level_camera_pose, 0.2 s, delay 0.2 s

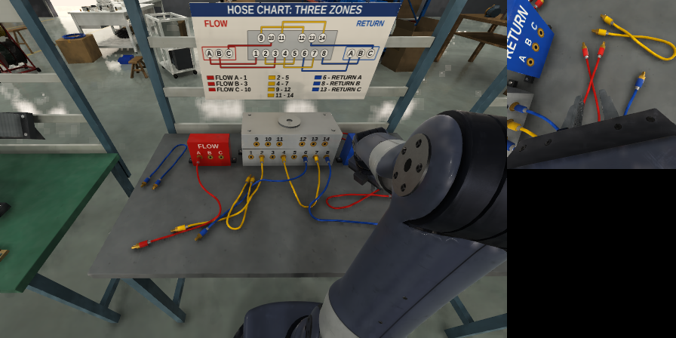R 372 485 440, 42 88 24, 51 -1 -86, 32. Base. Head 0 44. Camera 585, 0 69 72, 100 0 0
R593621360542588524551499414032 B500500500 E500500

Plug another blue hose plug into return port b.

R600625343549587504509499400032 E499500
